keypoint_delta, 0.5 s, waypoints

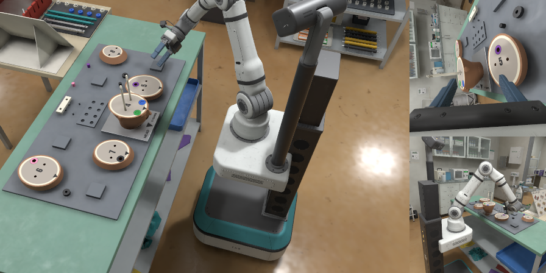R -169 1132 1274, -60 44 -67, 17 88 43, 80. Base. Camera 1293, 2 79 61, 100 -3 0

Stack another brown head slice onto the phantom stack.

R501600539499427506488447449 B500500500
